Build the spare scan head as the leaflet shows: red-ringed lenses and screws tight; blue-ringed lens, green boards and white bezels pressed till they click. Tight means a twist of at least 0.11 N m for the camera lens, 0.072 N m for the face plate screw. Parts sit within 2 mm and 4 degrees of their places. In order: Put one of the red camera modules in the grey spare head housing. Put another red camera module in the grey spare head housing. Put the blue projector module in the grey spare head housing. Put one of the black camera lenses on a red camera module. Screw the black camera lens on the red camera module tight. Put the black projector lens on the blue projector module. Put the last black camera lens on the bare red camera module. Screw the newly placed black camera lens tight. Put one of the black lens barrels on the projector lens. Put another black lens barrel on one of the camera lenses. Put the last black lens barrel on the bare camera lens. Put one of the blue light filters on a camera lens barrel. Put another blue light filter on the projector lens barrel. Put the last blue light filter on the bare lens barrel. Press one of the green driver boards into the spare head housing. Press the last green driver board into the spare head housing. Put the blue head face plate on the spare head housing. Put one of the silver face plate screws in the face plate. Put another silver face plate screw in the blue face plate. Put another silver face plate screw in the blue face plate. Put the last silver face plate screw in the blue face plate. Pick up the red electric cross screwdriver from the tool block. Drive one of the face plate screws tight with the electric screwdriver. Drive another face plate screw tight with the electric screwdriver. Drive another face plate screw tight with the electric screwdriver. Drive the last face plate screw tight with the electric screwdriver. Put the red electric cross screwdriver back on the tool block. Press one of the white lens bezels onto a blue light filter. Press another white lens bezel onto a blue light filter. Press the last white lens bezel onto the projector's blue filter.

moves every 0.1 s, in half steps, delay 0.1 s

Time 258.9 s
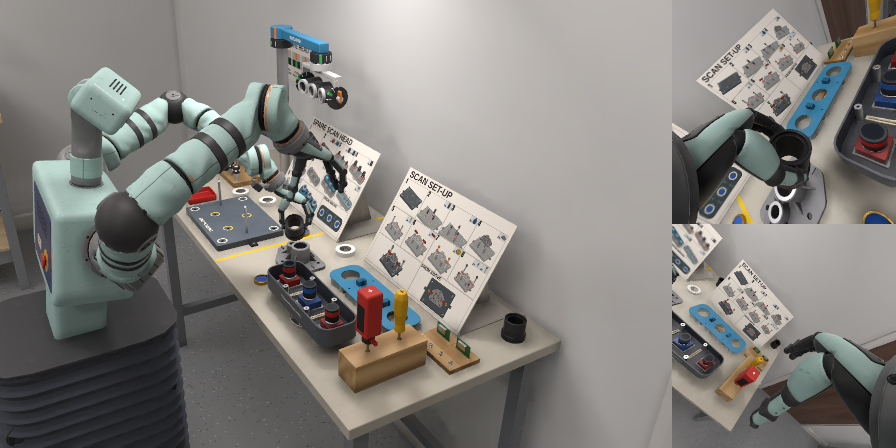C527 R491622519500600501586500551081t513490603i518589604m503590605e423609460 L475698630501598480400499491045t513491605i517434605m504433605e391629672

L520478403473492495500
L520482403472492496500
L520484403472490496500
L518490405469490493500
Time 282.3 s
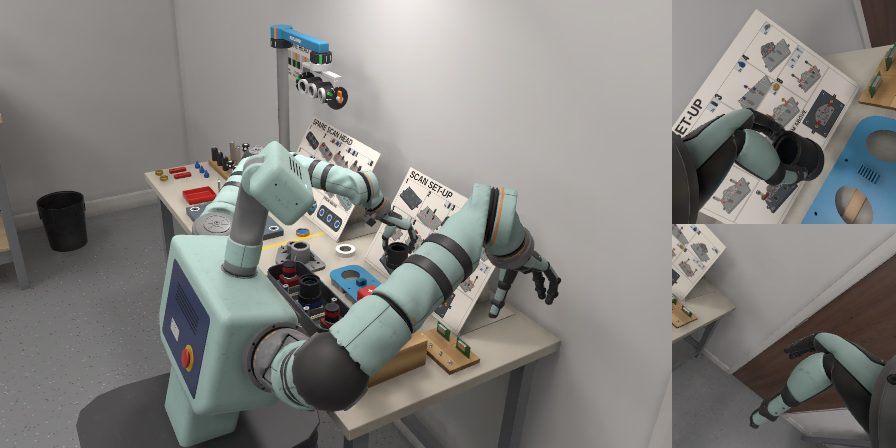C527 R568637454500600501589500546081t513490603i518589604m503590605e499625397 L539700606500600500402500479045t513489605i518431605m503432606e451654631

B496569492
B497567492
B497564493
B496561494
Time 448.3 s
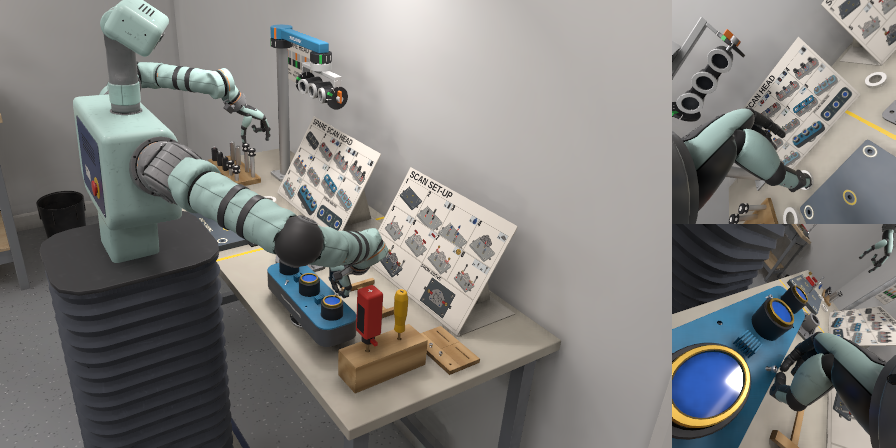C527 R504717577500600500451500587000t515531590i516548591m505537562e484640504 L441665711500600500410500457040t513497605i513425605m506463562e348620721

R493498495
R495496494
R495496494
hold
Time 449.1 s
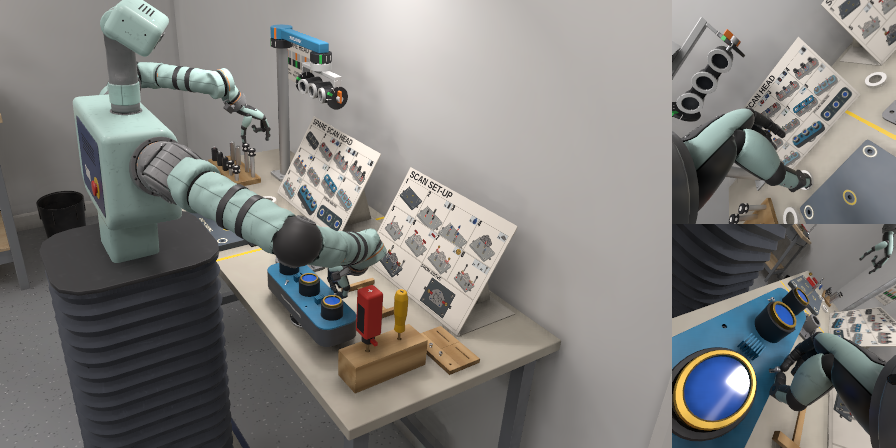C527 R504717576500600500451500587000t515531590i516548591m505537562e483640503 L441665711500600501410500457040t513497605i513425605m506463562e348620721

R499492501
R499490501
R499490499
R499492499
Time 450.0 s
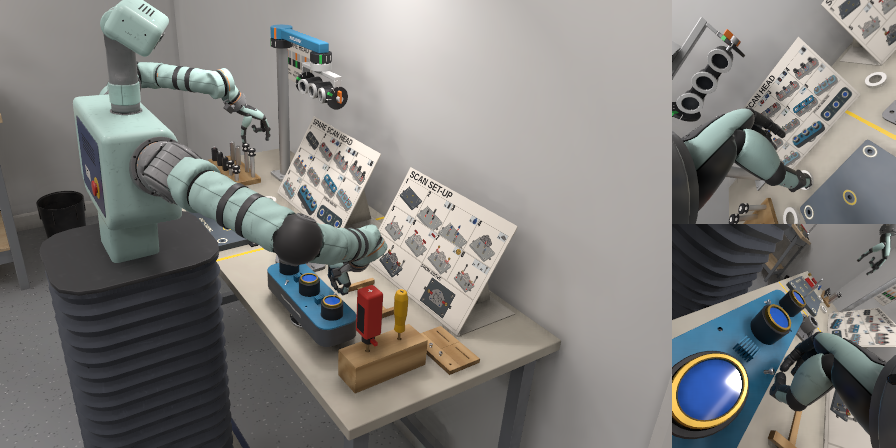C527 R504715577500600500451500587000t515531590i516548591m505537562e483638503 L441665711500600501410500457040t513497605i513425605m506463562e348620721

R497484497t500496500i500503500
R497472494499498499500t500493500i499507500
R496472493i499506500
R496478493499500501500
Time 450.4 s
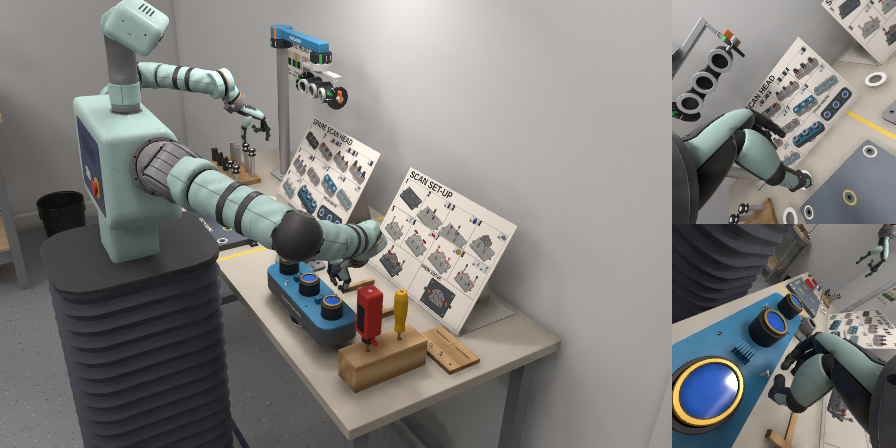C527 R504711576501600500450501587005t515527590i515552591m505537562e483636502 L441665711500600500410500457040t513497605i513425605m506463562e348620721

R497486497
hold
hold
hold
Rt500505500i501495500
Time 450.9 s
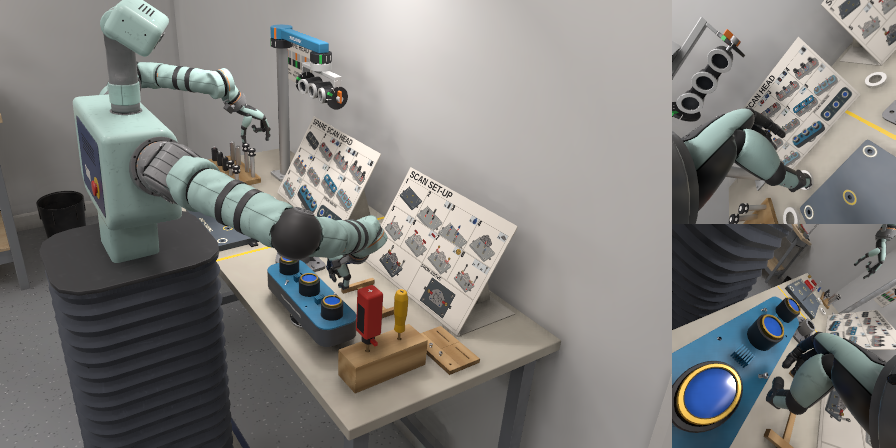C527 R503709575500600499450501587008t515524590i515554591m505537562e483635501 L441665711500600500410500457040t513497605i513425605m506463562e348620721

hold
hold
Ri500497500
hold
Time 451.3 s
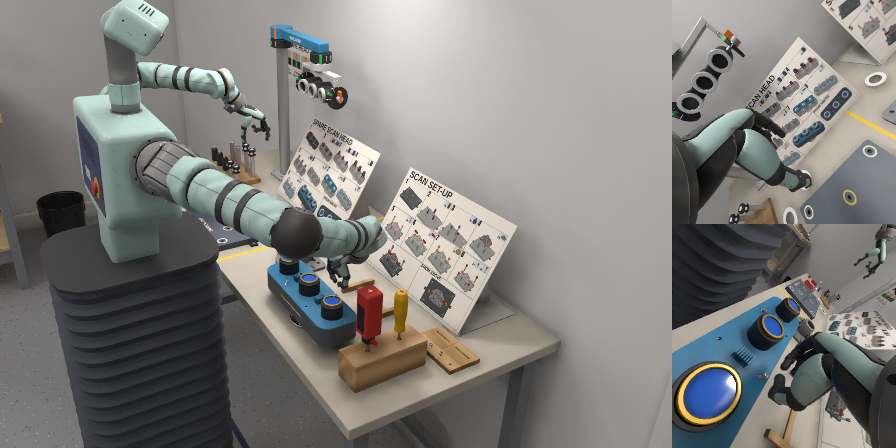C527 R503709575500600499450501587001t515529590i516549592m505536562e483635501 L441665711500600501410500457040t513497605i513425605m506463562e348620721

Rt500502500
Rt500499499i500498499
Rt500500499i500497499m500500498
Rt500499500i500499500m500501500
Rt500502500i500499500m500500499
Rt500501501i500501501m500500501
hold
R499500501
R500502503
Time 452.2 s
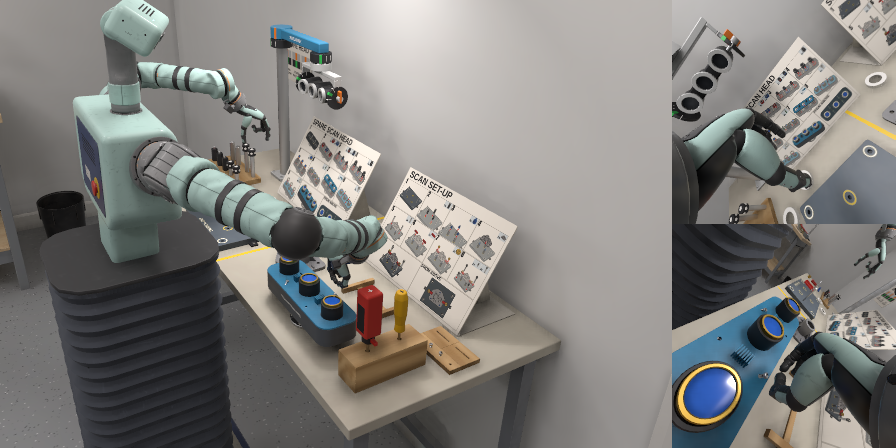C527 R503709576500600499450501587000t515531590i516547592m505536562e483635501 L441665711500600501410500457040t513497605i513425605m506463562e348620721

R500508506
R501512510503500500500
R500516511
R500516508
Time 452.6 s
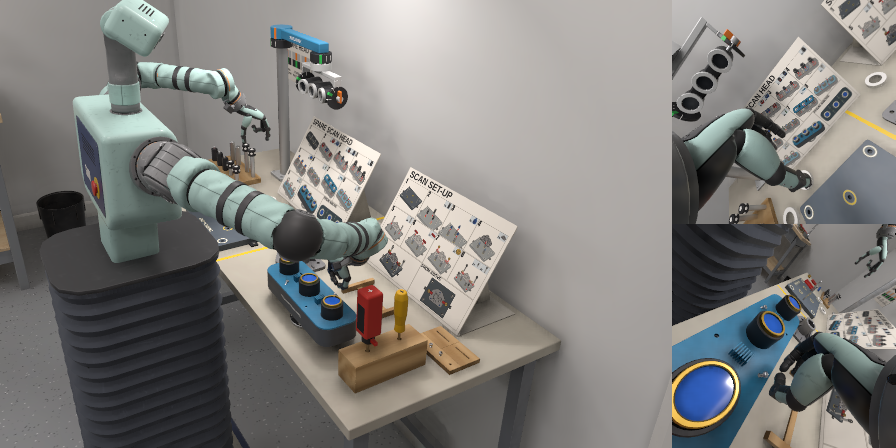C527 R504711577500600500450500587000t515530590i516548592m505536562e484637502 L441665711500600501410500457040t513497605i513425605m506463562e348620721

R500516506e507508513
R499516501
R499512499
R499508499
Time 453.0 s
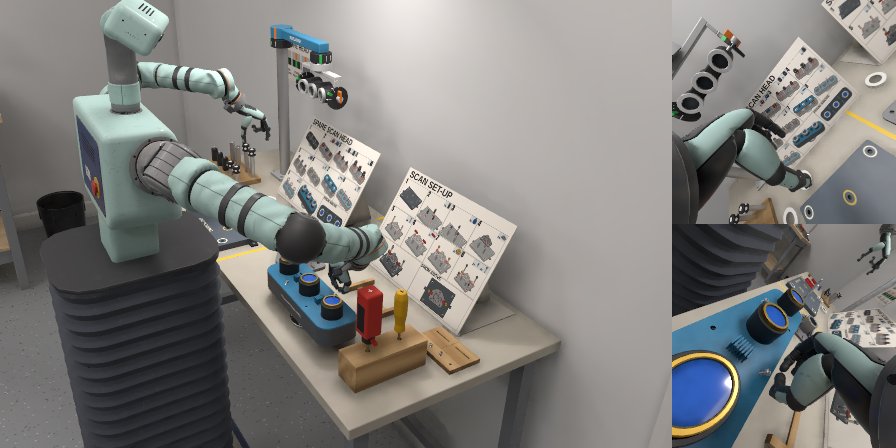C527 R504716579500600500450500587000t515530590i516548592m505536562e484639504 L441665711500600501410500457040t513497605i513425605m506463562e348620721

R497504500
hold
hold
hold
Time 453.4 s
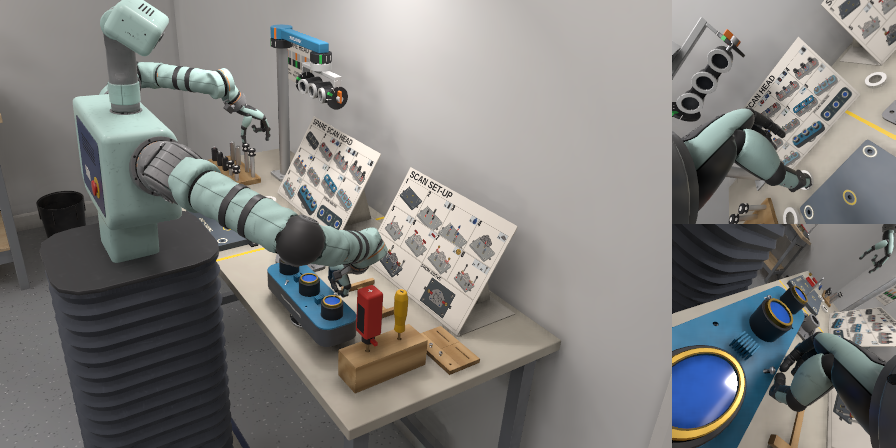C527 R504717579500600500450500587000t515531590i516548592m505536562e484640505 L441665711500600500410500457040t513497605i513425605m506463562e348620721

R497496497
R497496494
R496496493
R493496493
R495498494
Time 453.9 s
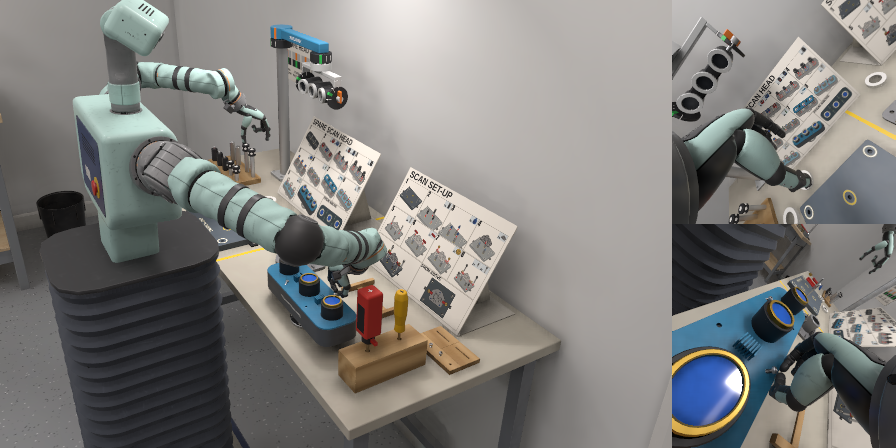C527 R503717578500600500450500587000t515530590i516548592m505536562e484640504 L441665711500600500410500457040t513497605i513425605m506463562e348620721

R496496496
R497496497
R499496499
R500496500
R500494503
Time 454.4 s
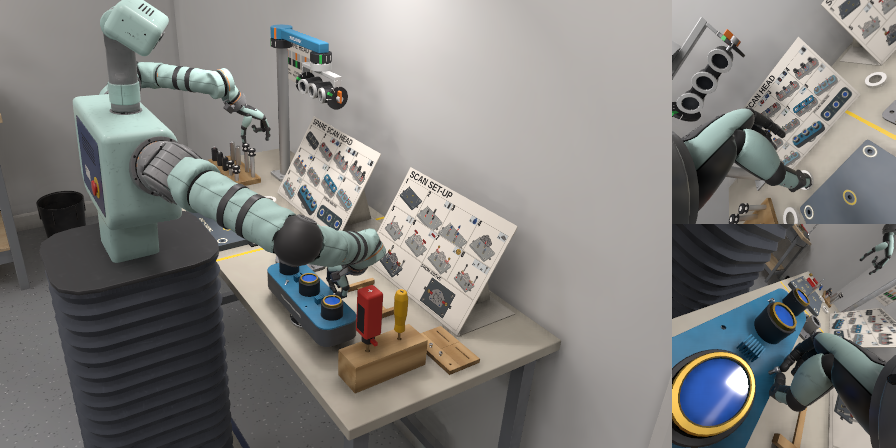C527 R503717577500600500450500587000t515531590i516548592m505536562e483639503 L441665711500600501410500457040t513497605i513425605m506463562e348620721

R500494503
R500494503
R500492500
R499490499
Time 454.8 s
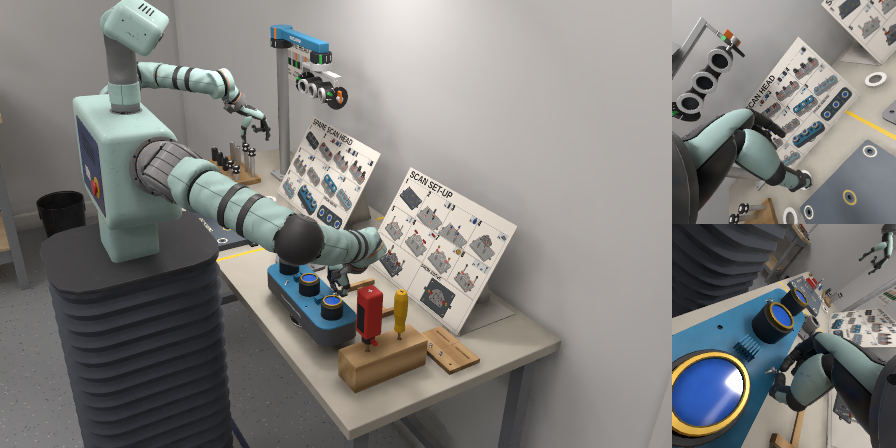C527 R503716578500600500450500587000t515530590i516548592m505536562e484639504 L441665711500600500410500457040t513497605i513425605m506463562e348620721

R497490500
R497492500
R499494499
hold
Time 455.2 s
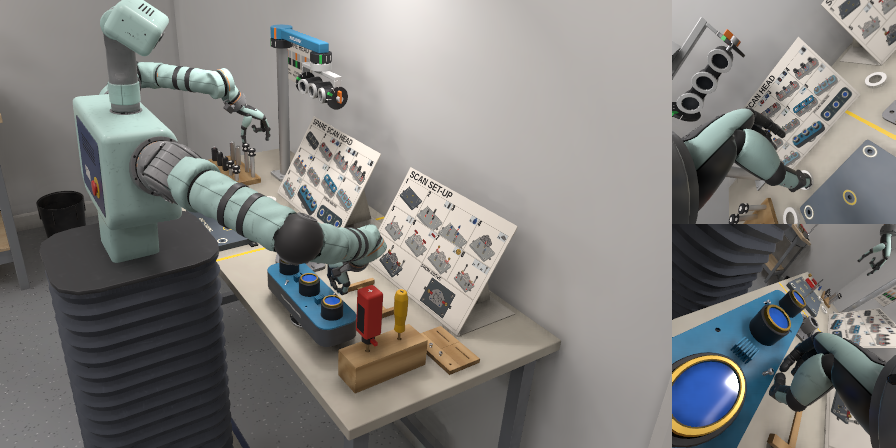C527 R503715578500600500450500587000t515531590i516548592m505536562e484638503 L441665711500600501410500457040t513497605i513425605m506463562e348620721

hold
R497484494t499498500i499503500
R496472490499500499500t500494500i499507500
R498470491
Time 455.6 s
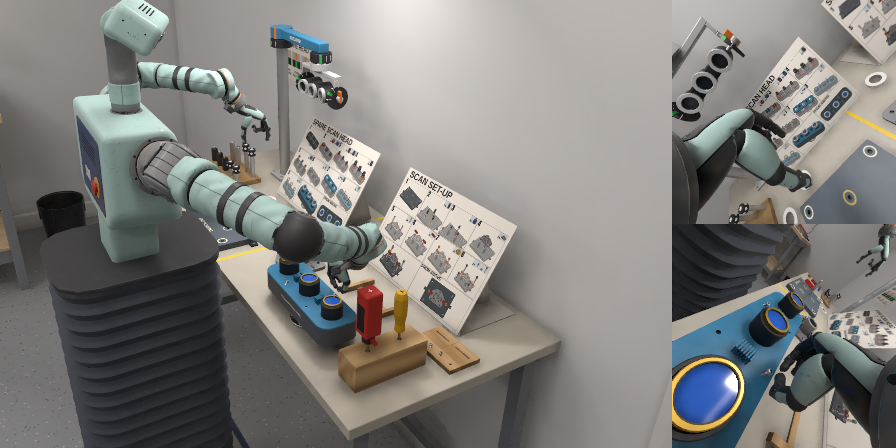C527 R503713577500600500450500587000t515530590i515549592m505537562e484637503 L441665711500600500410500457040t513497605i513425605m506463562e348620721

R499476493
R499486496t500498500
hold
hold
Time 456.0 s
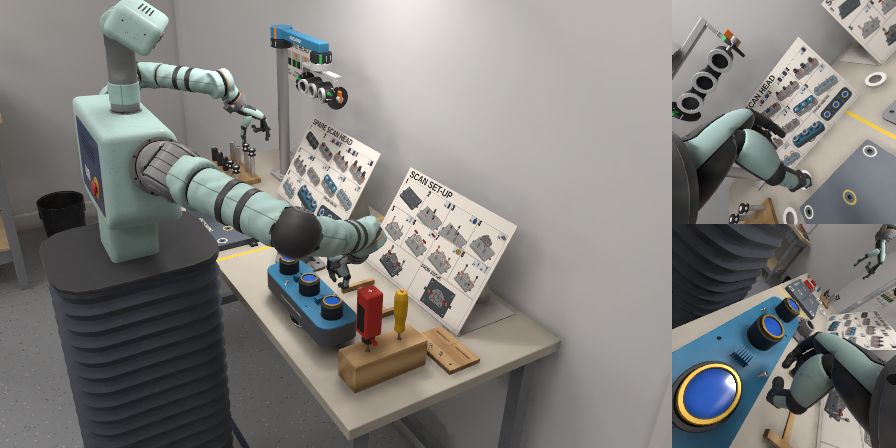C527 R503709576501600500450500587008t515525590i515555592m505537562e483634501 L441665711500600500410500457040t513497605i513425605m506463562e348620721

Rt500503500i500497500
Rt500505500i501494500
hold
Ri501496499
hold
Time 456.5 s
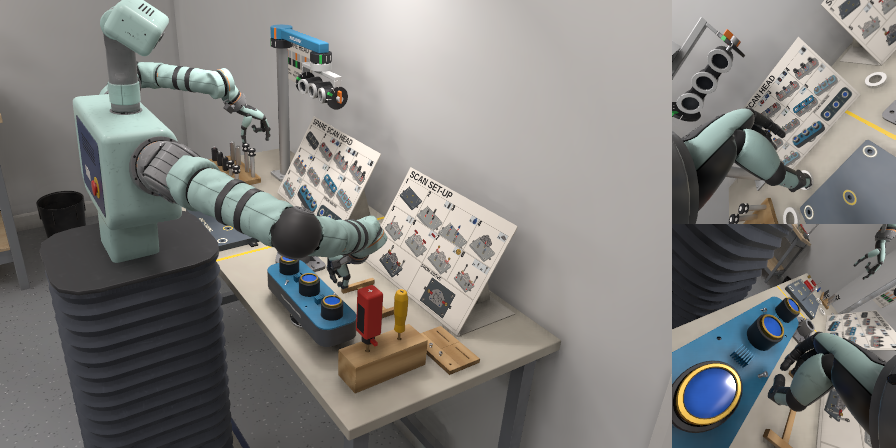C527 R503709576500600500450500587002t515529590i515549592m505537562e483634501 L441665711500600501410500457040t513497605i513425605m506463562e348620721

Rt500501500i500499500
Rt500498500i500499500
Rt500500499i500497499m500500498
Rt500499500i500499500m500500501
Rt500502499i500498499m500500499
Rt500502501i500501501m500500501
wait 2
R497500503
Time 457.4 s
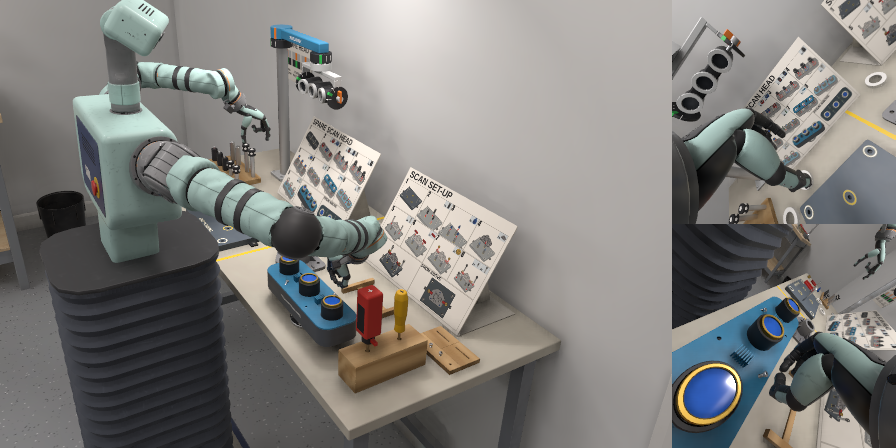C527 R503709576500600500450500587000t515531591i516547592m505536562e483634501 L441665711500600501410500457040t513497605i513425605m506463562e348620721

R497506506
R498510510
R497514514
R497516514
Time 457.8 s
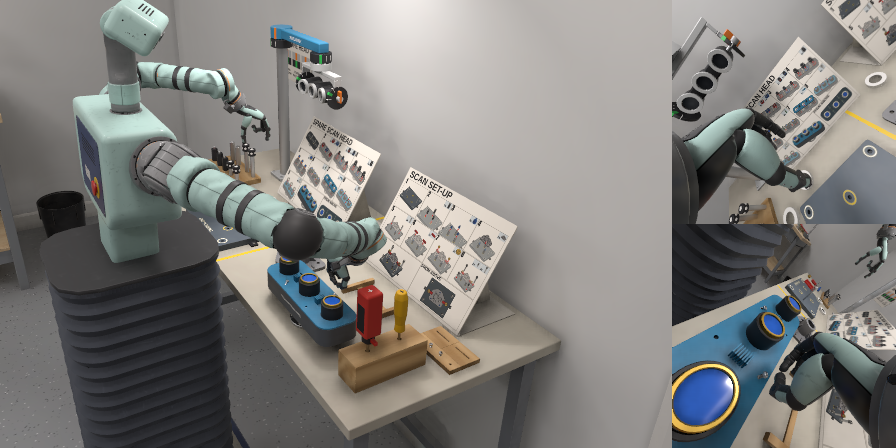C527 R503711577500600500450500587000t515531591i516548592m505536562e483636502 L441665711500600501410500457040t513497605i513425605m506463562e348620721

R497516511501500501500
R497516506
R499514501
R499510499
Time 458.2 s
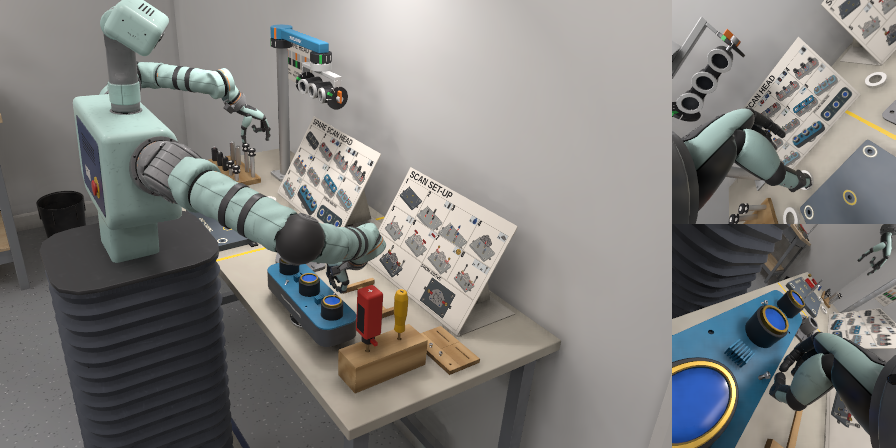C527 R503716580499600500450500587000t515531591i516548592m505536562e484639504 L441665711500600500410500457040t513497605i513425605m506463562e348620721

R497506497
R499502499
hold
hold
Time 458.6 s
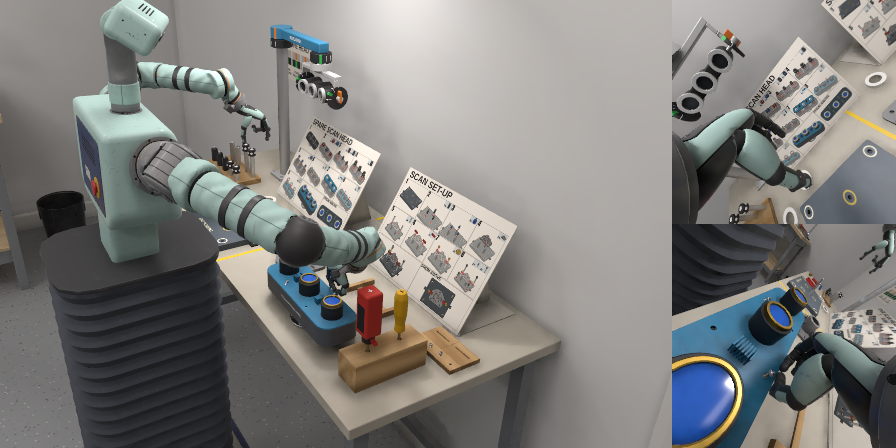C527 R503717579499600500450500587000t515531591i516548592m505536562e484641505 L441665711500600501410500457040t513497605i513425605m506463562e348620721

hold
R497498497
R496498493
R496496493
R496496493499500499500
R498496491
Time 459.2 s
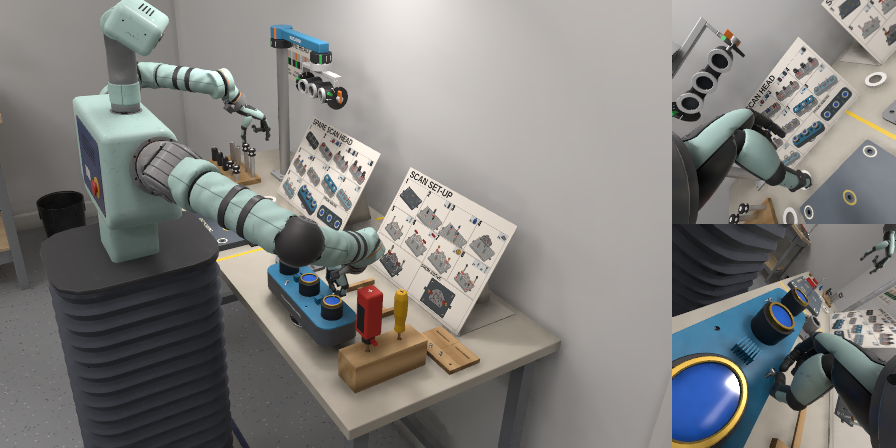C527 R503717578500600500450500587000t515531591i516548592m505536562e484640504 L441665711500600500410500457040t513497605i513425605m506463562e348620721

R497496494
hold
hold
R499496501
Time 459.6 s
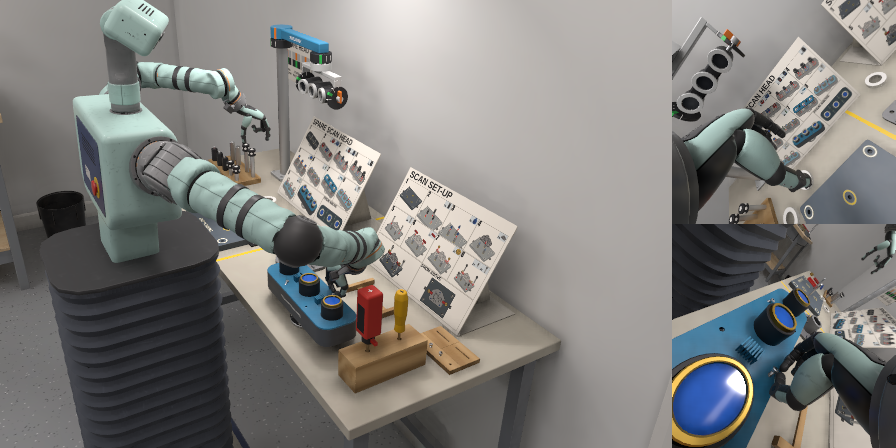C527 R502717577500600500450500587000t515531591i516548592m505536562e483640503 L441665711500600501410500457040t513497605i513425605m506463562e348620721

R498494504
R500494503
R499492501
R499492501
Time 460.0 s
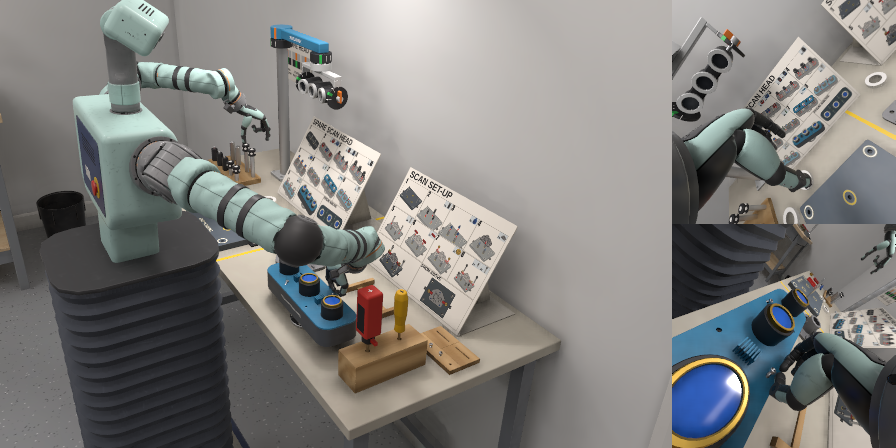C527 R503717578500600499450500587000t515531591i516548592m505536562e484640504 L441665711500600500410500457040t513497605i513425605m506463562e348620721

R499492499
R499490499
R497490500
hold
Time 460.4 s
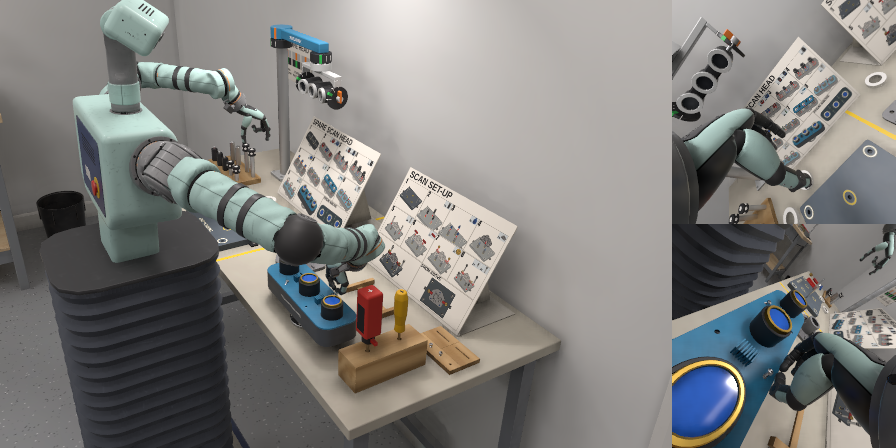C527 R503715578500600500450500587000t515531591i516548592m505536562e484639503 L441665711500600500410500457040t513497605i513425605m506463562e348620721

hold
hold
R502484493t500495500i499506500
R503472486t500493500i499507500
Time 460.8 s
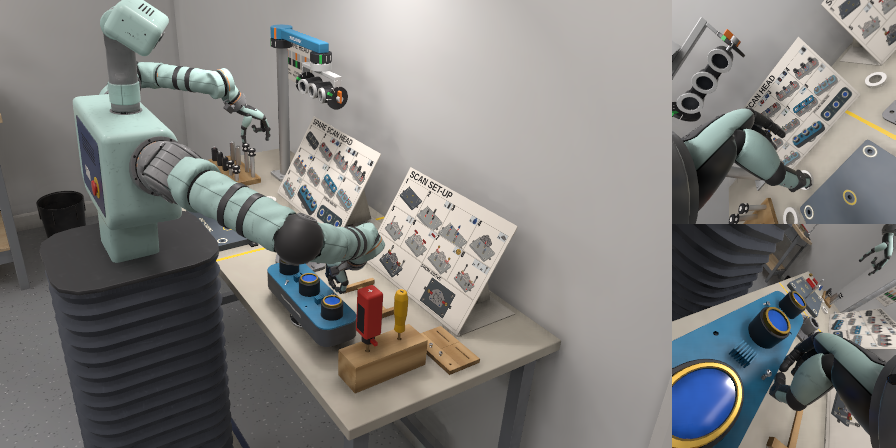C527 R502714578500600500450500587000t515531591i516548592m505536562e484639503 L441665711500600500410500457040t513497605i513425605m506463562e348620721

R502472485
R500478489501500501500
R500486494
hold
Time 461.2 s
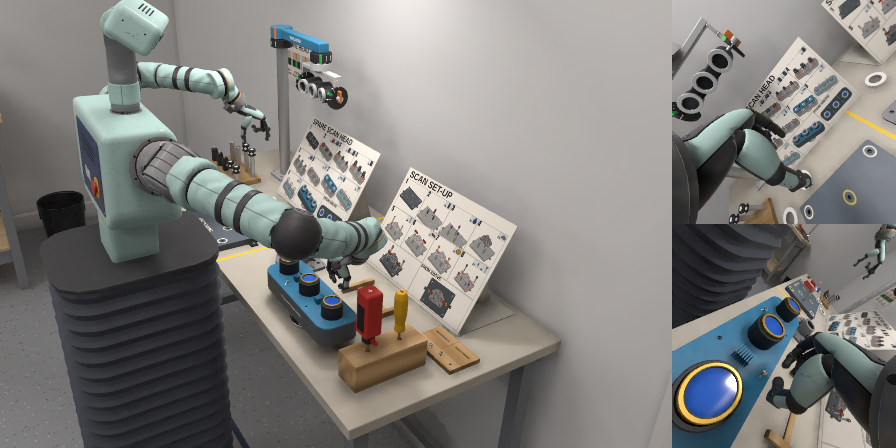C527 R503709575500600500450500587008t515525591i515554592m505536562e483635501 L441665711500600501410500457040t513497605i513425605m506463562e348620721

hold
hold
Rt500505500i501494500
hold
hold
